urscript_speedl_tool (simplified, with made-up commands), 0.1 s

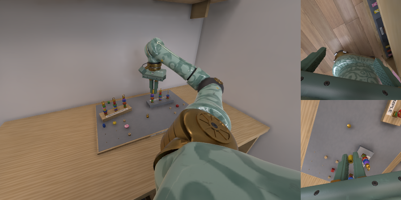R 18 285 555, -1 100 0, -90 -1 44, 12. L -304 708 -153, 0 100 0, 28 0 96, 110. Base. Head -74 32. Camera 1291, 0 53 85, 100 0 0

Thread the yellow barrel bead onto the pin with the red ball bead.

right: speedl(in_tool([-0.233, -0.056, 0.008, 0.00, 0.00, 0.00]), a=5)
right: rq_move(255)
left: speedl(in_tool([0.000, 0.000, 0.000, 0.00, 0.00, 0.00]), a=5)
left: rq_move(0)
set_base([0.000, 0.000, 0.00])
set_head([0.00, 0.00])
